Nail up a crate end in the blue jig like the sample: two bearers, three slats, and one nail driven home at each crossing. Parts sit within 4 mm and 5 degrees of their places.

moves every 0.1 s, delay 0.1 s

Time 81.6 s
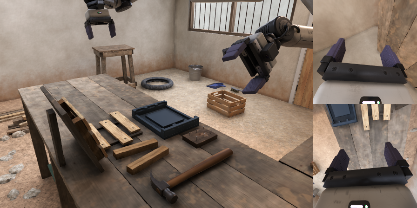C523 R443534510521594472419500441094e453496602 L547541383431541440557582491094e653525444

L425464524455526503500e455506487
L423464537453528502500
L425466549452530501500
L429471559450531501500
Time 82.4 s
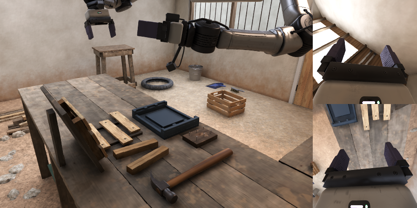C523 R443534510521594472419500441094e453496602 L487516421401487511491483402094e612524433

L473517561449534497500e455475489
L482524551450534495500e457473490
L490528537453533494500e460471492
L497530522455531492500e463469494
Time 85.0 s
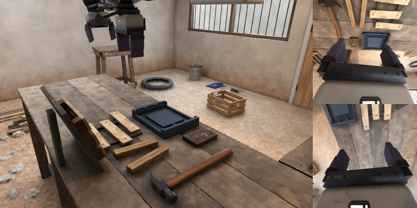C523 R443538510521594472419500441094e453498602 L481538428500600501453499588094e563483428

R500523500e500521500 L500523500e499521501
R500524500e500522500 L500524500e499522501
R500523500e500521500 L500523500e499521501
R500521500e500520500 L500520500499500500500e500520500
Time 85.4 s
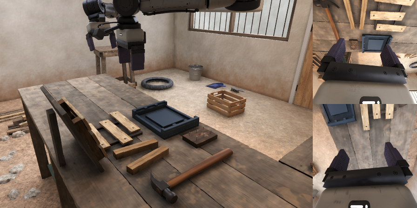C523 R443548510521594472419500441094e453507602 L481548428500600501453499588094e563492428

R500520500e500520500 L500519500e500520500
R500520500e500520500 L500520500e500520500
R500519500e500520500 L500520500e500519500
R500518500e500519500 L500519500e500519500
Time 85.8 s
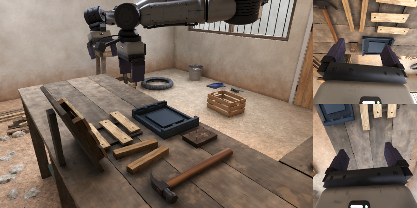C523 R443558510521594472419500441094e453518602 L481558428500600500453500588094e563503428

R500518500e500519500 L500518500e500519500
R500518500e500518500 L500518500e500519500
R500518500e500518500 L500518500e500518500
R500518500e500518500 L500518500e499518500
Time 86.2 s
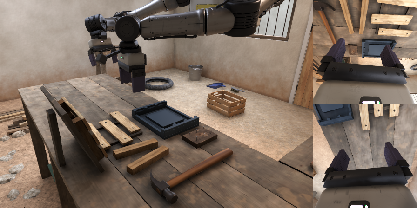C523 R443566510521594472419500441094e453526602 L481566428500600500453500588094e563512428

R500519500e500519500 L500518500e500518500
R500519500e500519500 L500518500e500519500
R500517500e499518500 L500518500e500518500
R500518500e499519500 L500519500e500519500
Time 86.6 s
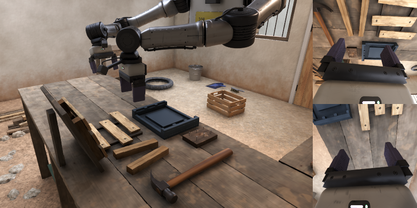C523 R443574510521594472419500441094e453534602 L481574428500600500453500588094e563520428

R500520500e500520500 L500520500e500520500
R500520500e500520500 L500520500e500520500
R500520500e500520500 L500520500e500520500
R500520500e500520500 L500520500e500520500
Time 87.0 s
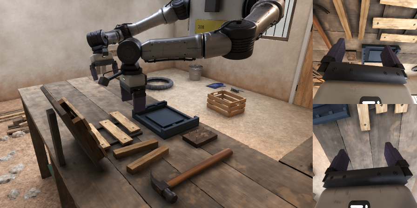C523 R443582510521594472419500441094e453541602 L481582428500600500453500588094e563526428

R500520500e500520500 L500520500e500520500
R500520500e500520500 L500520500e500520500
R500519500e500520500 L500519500e500520500
R500516500e499519500 L500516500e500518500
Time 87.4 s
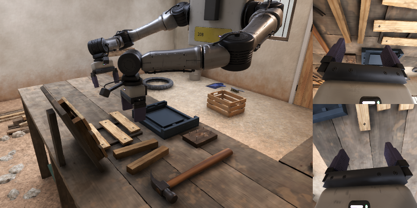C523 R443592510521594472419500441094e453552602 L481591428500600500453500588094e563537428

R500512500e499516500 L500512500e500515499
R500507500e499509500 L500507500e500509499
hold
hold
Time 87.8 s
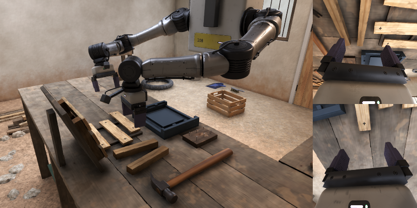C523 R443595510521594472419500441094e453556602 L481595428500600500453500588094e563542428

hold
hold
hold
R502499495501500501466 L501510498500500500460
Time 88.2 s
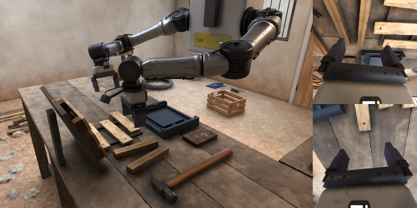C523 R443595510521594472419500441094e453556602 L481595428500600500453500588094e563542428

R504497490 L502520497500500500460
R504497492 L503528495501499500460
L503531494501499500460
L502528496500500500462
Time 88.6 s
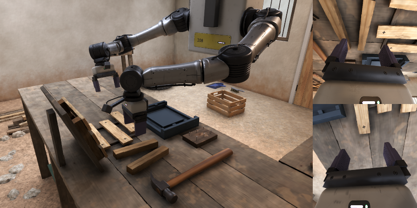C523 R444594507520594473419500441081e453556599 L482606426500600501452499588075e563547429

L501521498
L501511498
hold
hold
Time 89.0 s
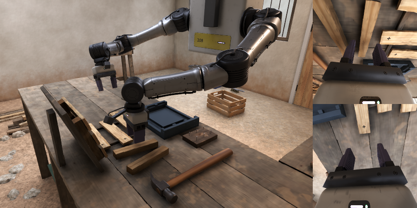C523 R444594507520594473419500441060e453556599 L483612426500600500452500588046e563549431

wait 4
L499500499
hold
hold
hold
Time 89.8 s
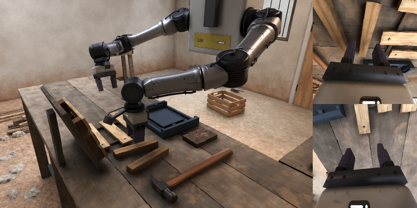C523 R444594507520594473419500441060e453556600 L482611425500600500452500588046e562549431

L500506501
L500513502
L500517502
L500516501
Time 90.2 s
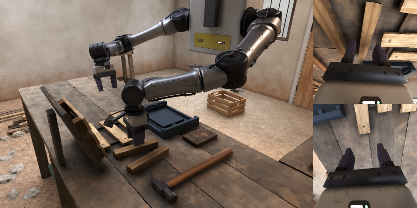C523 R444594507520594473419500441060e453556600 L482616426500600500452500588046e562552432

L500514500
L500512500
L500508500
hold
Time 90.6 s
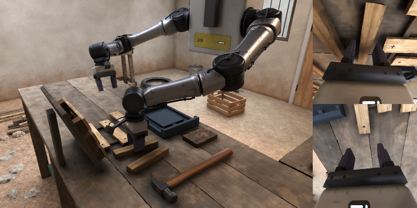C523 R444594507520594473419500441060e453556599 L482621426500600500452500588046e561554434

hold
L500500500500500500460
L500500500500500500460
L500500500500500500460
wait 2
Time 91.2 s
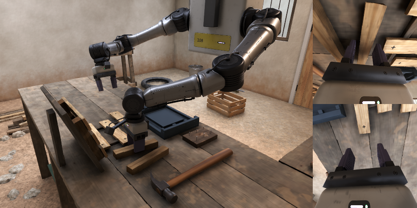C523 R444594507520594473419500441060e453556600 L482621426500600500452500588039e561554434

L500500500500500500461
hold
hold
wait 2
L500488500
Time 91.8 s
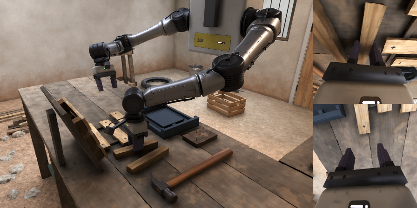C523 R444594507520594473419500441060e453556600 L482621426500600500452500588029e561554434

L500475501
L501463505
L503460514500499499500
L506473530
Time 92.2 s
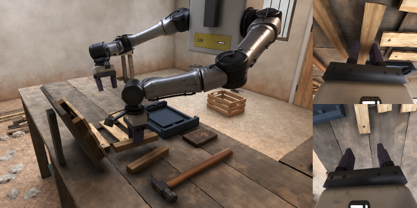C523 R444594507520594473419500441060e453556600 L483609428500600500452500588030e564548429

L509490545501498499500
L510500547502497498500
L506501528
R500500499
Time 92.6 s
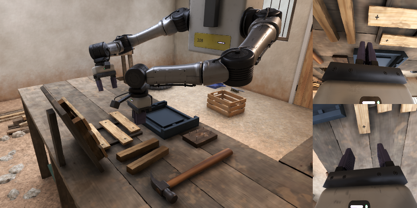C523 R444594508520594473419500441060e453557600 L486604445502600501449500586000e565548428

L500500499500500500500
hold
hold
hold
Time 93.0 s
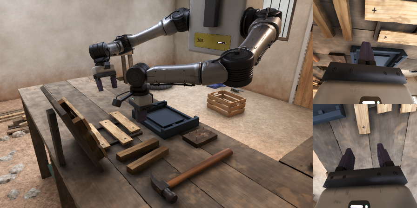C523 R444594507520594473419500441060e453557599 L487604445502600501449500586000e565548428

hold
hold
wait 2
L499501488500497500540
L498504474499494501540
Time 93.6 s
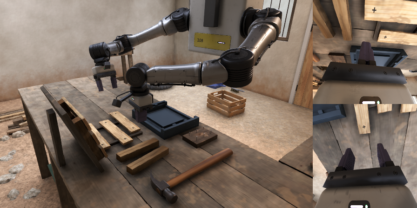C523 R444594507520594473419500441060e453557599 L486605443502600501447500585000e565548428

L497508463499492501540
L496512458499492501540
L496513465500495501539
L498512476
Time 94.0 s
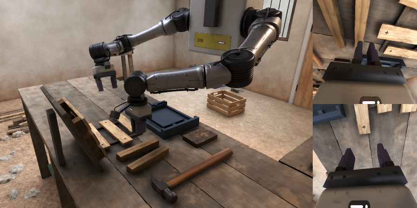C523 R444594507520594473419500441060e453557599 L485609427500600501439500579025e565549429

L499507488
L500502496499500500500
L500500500
hold
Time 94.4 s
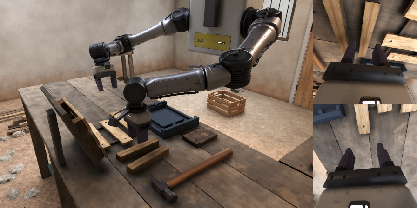C523 R444594507520594473419500441060e453557599 L484611424500600500439500579046e564549429

hold
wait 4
L501507501
L500514501500499500500
L500517501
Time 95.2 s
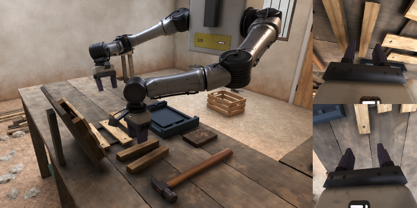C523 R444594507520594473419500441060e453557599 L485613424500600500439500579046e564551430

L500516501
L500515500
L500512500
L500508500
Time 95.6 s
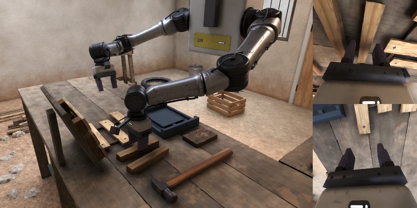C523 R444594507520594473419500441060e453557599 L485620424500600500438500578046e563554432

hold
hold
L500499500500500500460
L500499500500500500460
L500500500500500500460
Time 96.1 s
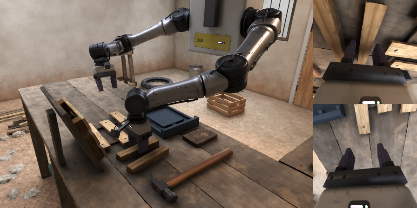C523 R444594507520594473419500441060e453557599 L485621424500600500438500579046e563554432

L500500500
L500500500500500500461
hold
hold
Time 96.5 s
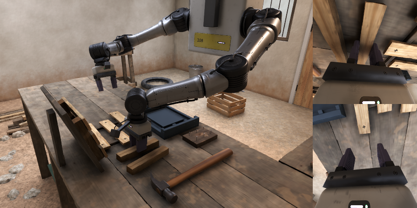C523 R444594507520594473419500441060e453557599 L485621424500600500438500579029e563554432

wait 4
L500488500
L500475501
L501463506
L503461516
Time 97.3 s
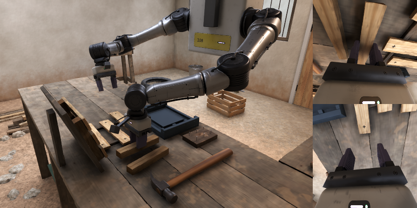C523 R444594507520594473419500441060e453557599 L485616425500600500438500579029e564552430

L505474532501501499500
L508490546
L509500553501501498500
L509502553
